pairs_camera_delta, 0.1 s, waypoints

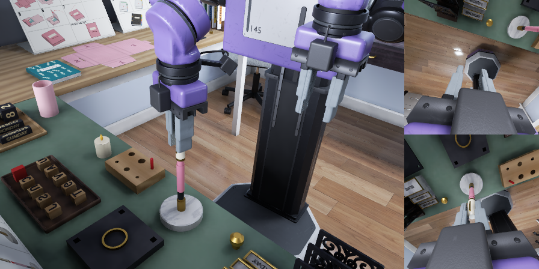R -40 11 594, -3 83 55, -58 -46 67, 16. L 180 -42 524, -3 83 56, -79 -36 50, 34. Base. Camera 528, 3 -83 -55

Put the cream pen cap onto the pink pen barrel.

R: position x=+0 y=+14 z=+9 rotation rx=+0.0 ry=+0.4 rz=+0.4 grip=-16 | L: position x=-1 y=+0 z=+0 rotation rx=-0.2 ry=+0.2 rz=+0.4 | base forward=+0 left=+0 turn_left=+0.0
